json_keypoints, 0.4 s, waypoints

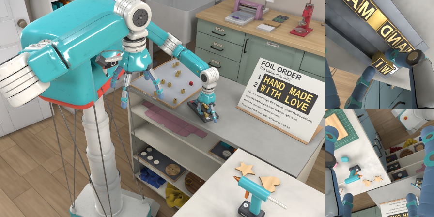R 381 -300 524, 0 0 -100, 0 100 0, 126, tips 0 -73 123, 72 0 123, 0 72 123, -72 0 123. L 462 295 38, 0 -1 -100, 67 74 -1, 24, tips 0 19 124, 90 0 113, 0 -18 123, -90 0 114. Base. Camera 699 -923 990, -29 74 -61, 93 36 1
{"right": {"points": [381.0, -299.9, 643.6, 380.5, -372.8, 523.5, 380.9, -226.7, 523.6], "thumb": [0.0, -72.6, 123.2], "index": [72.4, 0.0, 123.3], "middle": [0.0, 72.4, 123.3], "ring": [-72.4, 0.0, 123.3]}, "left": {"points": [462.4, 296.0, 157.5, 477.2, 311.2, 37.4, 447.8, 278.7, 37.7], "thumb": [0.0, 19.0, 123.9], "index": [90.0, 0.0, 113.5], "middle": [0.0, -18.3, 123.3], "ring": [-89.9, 0.0, 114.0]}, "base": [0.0, 0.0, 0.000]}

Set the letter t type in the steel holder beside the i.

{"right": {"ring": [-72.3, 0.0, 123.3]}, "left": {"points": [459.3, 297.7, 172.7, 473.6, 312.4, 52.6, 445.1, 280.8, 52.8], "thumb": [0.0, 18.0, 122.9], "index": [95.7, 0.0, 109.3], "middle": [0.0, -17.5, 123.3], "ring": [-96.0, 0.0, 109.0]}, "base": [0.0, 0.1, 0.000]}
